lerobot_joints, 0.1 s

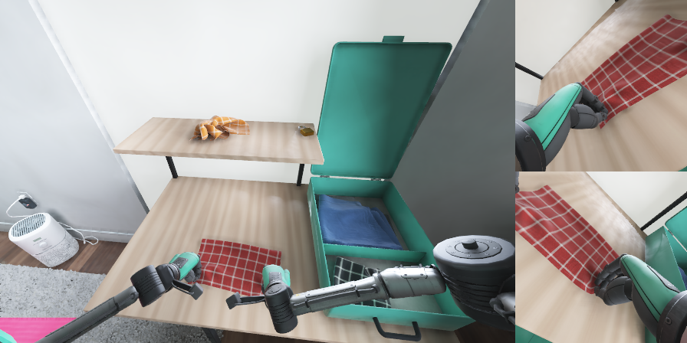R joints 62 21 -119 102 10 -70 111, 340 3 14, 0 1 -100, 100 8 0, 1, tips 15 39 124, 21 55 125, 4 55 125, -13 57 122, -28 59 109. L joints -13 50 -28 112 9 -42 44, 351 239 15, 0 -2 -100, -99 11 0, 0, tips 14 -45 124, 20 -53 126, 4 -50 125, -13 -49 122, -28 -51 109. Torso joints 366. Base. Head 6 37. Camera 96 9 676, 77 8 -63, 11 -99 0
{"right_j1.pos": 62.0, "right_j2.pos": 21.4, "right_j3.pos": -118.7, "right_j4.pos": 102.0, "right_j5.pos": 10.2, "right_j6.pos": -69.7, "right_j7.pos": 110.7, "right_grip.pos": 1, "right_thumb_x.pos": 14.7, "right_thumb_y.pos": 39.5, "right_thumb_z.pos": 123.5, "right_index_x.pos": 20.9, "right_index_y.pos": 55.2, "right_index_z.pos": 125.0, "right_middle_x.pos": 3.9, "right_middle_y.pos": 55.3, "right_middle_z.pos": 124.7, "right_ring_x.pos": -12.8, "right_ring_y.pos": 56.8, "right_ring_z.pos": 121.9, "right_little_x.pos": -27.9, "right_little_y.pos": 58.7, "right_little_z.pos": 109.5, "left_j1.pos": -13.1, "left_j2.pos": 50.1, "left_j3.pos": -27.9, "left_j4.pos": 111.6, "left_j5.pos": 9.2, "left_j6.pos": -41.7, "left_j7.pos": 44.4, "left_grip.pos": 0, "left_thumb_x.pos": 14.1, "left_thumb_y.pos": -45.4, "left_thumb_z.pos": 124.0, "left_index_x.pos": 20.0, "left_index_y.pos": -53.1, "left_index_z.pos": 126.0, "left_middle_x.pos": 4.3, "left_middle_y.pos": -49.5, "left_middle_z.pos": 124.8, "left_ring_x.pos": -12.9, "left_ring_y.pos": -49.1, "left_ring_z.pos": 121.8, "left_little_x.pos": -27.9, "left_little_y.pos": -51.3, "left_little_z.pos": 109.5, "t1.pos": 366.0, "forward.pos": 0.0, "left.pos": 0.0, "turn_left.pos": 0.0, "pan.pos": 6.1, "tilt.pos": 37.4}

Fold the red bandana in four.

{"right_j1.pos": 62.4, "right_j2.pos": 21.7, "right_j3.pos": -118.8, "right_j4.pos": 102.5, "right_j5.pos": 10.5, "right_j6.pos": -69.0, "right_j7.pos": 109.8, "right_grip.pos": 13, "right_thumb_x.pos": 14.7, "right_thumb_y.pos": 32.5, "right_thumb_z.pos": 124.5, "right_index_x.pos": 20.9, "right_index_y.pos": 62.2, "right_index_z.pos": 126.0, "right_middle_x.pos": 3.9, "right_middle_y.pos": 60.3, "right_middle_z.pos": 125.7, "right_ring_x.pos": -12.8, "right_ring_y.pos": 60.8, "right_ring_z.pos": 121.9, "right_little_x.pos": -27.9, "right_little_y.pos": 62.7, "right_little_z.pos": 109.4, "left_j1.pos": -13.3, "left_j2.pos": 51.1, "left_j3.pos": -27.9, "left_j4.pos": 112.1, "left_j5.pos": 9.9, "left_j6.pos": -41.1, "left_j7.pos": 43.9, "left_grip.pos": 0, "left_thumb_x.pos": 15.1, "left_thumb_y.pos": -40.4, "left_thumb_z.pos": 124.0, "left_index_x.pos": 21.0, "left_index_y.pos": -53.1, "left_index_z.pos": 124.9, "left_middle_x.pos": 4.3, "left_middle_y.pos": -53.5, "left_middle_z.pos": 124.8, "left_ring_x.pos": -12.9, "left_ring_y.pos": -54.1, "left_ring_z.pos": 121.8, "left_little_x.pos": -27.9, "left_little_y.pos": -55.3, "left_little_z.pos": 109.5, "t1.pos": 365.9, "forward.pos": 0.1, "left.pos": 0.1, "turn_left.pos": 0.0, "pan.pos": 6.2, "tilt.pos": 37.5}
